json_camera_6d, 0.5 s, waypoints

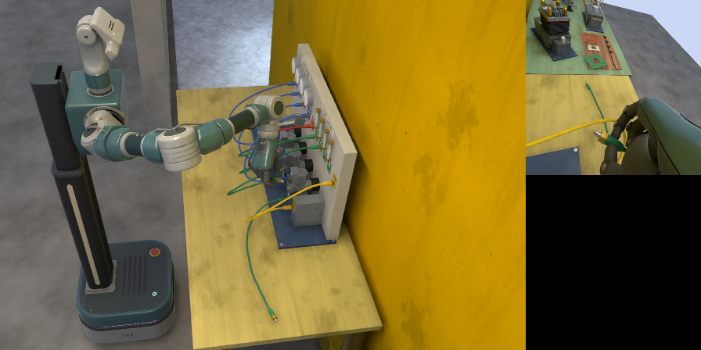R 33 20 1521, 24 74 62, -44 66 -61, 1, tips 19 35 106, 20 57 108, 7 45 63, -10 43 56, -22 42 51. Base. Camera 1295, 5 -73 -68
{"arm": {"position": [0.033, 0.020, 1.521], "rotation": [0.864, 0.127, -0.487, -0.441, 0.658, -0.611], "gripper": 0.001, "thumb": [0.019, 0.035, 0.106], "index": [0.020, 0.057, 0.108], "middle": [0.007, 0.045, 0.063], "ring": [-0.010, 0.043, 0.056], "little": [-0.022, 0.042, 0.051]}, "base": [0.000, 0.000, 0.000]}

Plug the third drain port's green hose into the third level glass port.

{"arm": {"position": [0.087, -0.023, 1.592], "rotation": [0.967, -0.144, -0.210, -0.025, 0.768, -0.640], "gripper": 0.001, "thumb": [0.021, 0.049, 0.098], "index": [0.022, 0.043, 0.099], "middle": [0.007, 0.045, 0.063], "ring": [-0.011, 0.042, 0.056], "little": [-0.021, 0.042, 0.051]}, "base": [0.000, 0.000, 0.000]}
